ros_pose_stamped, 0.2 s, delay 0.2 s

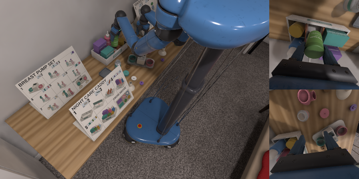R 431 -216 182, 0 0 -100, -100 0 0, 63. L 579 -54 178, 23 -1 -97, 0 100 -1, 57. Base. Camera -120 815 1131, 25 -49 -83, -81 -58 10
right_pose: {position: {x: 0.4308, y: -0.2155, z: 0.1818}, orientation: {x: -0.706, y: 0.708, z: 0.001, w: 0.001}}
right_gripper: {position: 0.0627}
left_pose: {position: {x: 0.5788, y: -0.0536, z: 0.1785}, orientation: {x: -0.001, y: 0.993, z: -0.005, w: 0.118}}
left_gripper: {position: 0.0571}
base: {forward: 0.0000, left: 0.0000, turn_left: 0.000}

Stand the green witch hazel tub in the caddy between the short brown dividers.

right_pose: {position: {x: 0.4305, y: -0.2151, z: 0.1821}, orientation: {x: -0.706, y: 0.708, z: 0.001, w: 0.001}}
left_pose: {position: {x: 0.5802, y: -0.0602, z: 0.1592}, orientation: {x: -0.001, y: 0.994, z: -0.002, w: 0.107}}
left_gripper: {position: 0.0512}
base: {forward: 0.0000, left: 0.0002, turn_left: 0.000}
